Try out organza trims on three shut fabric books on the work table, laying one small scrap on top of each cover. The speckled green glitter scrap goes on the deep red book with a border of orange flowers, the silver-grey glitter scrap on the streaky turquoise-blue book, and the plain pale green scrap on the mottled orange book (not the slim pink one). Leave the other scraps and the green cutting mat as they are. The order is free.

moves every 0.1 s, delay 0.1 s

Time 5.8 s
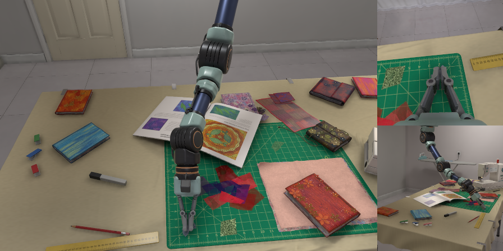C540 R498681359500573431400500500002e522612467

hold
hold
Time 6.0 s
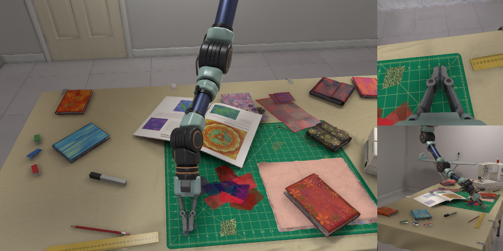C540 R498681359500573431400500500001e522612467

R500496502501501500500
R499486504501502500500
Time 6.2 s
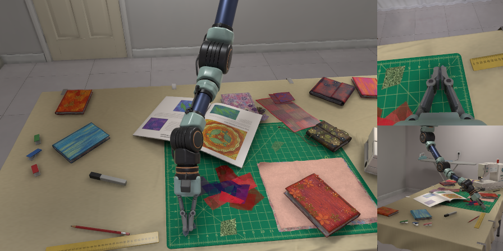C540 R498681359500573431400500500001e522612467

R494474507500503500500
R487466511500504500500
